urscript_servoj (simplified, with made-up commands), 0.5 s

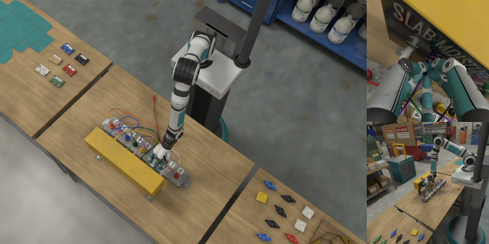R joints -20 51 120 24 -33 103, 598 134 169, 66 0 -75, -24 -95 -20, 11, tips 0 -11 145, 11 -4 145, 5 9 145, -13 14 148, -19 -3 148. Torso joints 935. Base. Camera 1022 525 1965, -37 -22 -90, -61 79 6
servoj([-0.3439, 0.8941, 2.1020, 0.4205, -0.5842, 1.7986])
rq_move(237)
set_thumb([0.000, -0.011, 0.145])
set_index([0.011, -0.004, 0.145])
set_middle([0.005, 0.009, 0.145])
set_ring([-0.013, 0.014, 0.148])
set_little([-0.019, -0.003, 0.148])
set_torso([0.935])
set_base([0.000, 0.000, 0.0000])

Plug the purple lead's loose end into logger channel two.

servoj([-0.3452, 0.9133, 2.0789, 0.4190, -0.6017, 1.8009])
rq_move(255)
set_thumb([0.000, -0.008, 0.143])
set_index([0.008, -0.003, 0.143])
set_middle([0.004, 0.005, 0.142])
set_ring([-0.004, 0.005, 0.142])
set_little([-0.006, -0.002, 0.142])
set_base([0.000, 0.000, 0.0001])
